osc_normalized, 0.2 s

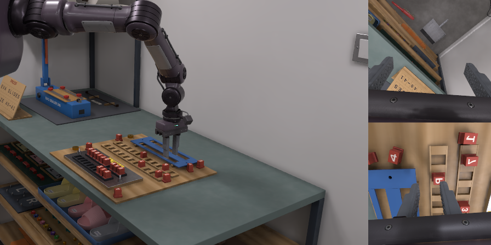R 260 -592 78, 0 0 -100, -77 64 0, 31. L 442 319 364, 0 0 -100, 0 100 0, 110. Base. Camera -1256 -801 683, 95 10 -31, 13 -99 5

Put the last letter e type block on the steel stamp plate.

[0.162, -0.311, -0.001, 0.002, 0.000, 0.029, 0.44, 0.000, -0.003, 0.001, 0.000, 0.000, 0.000, -1.00, 0.000, 0.000, 0.000]
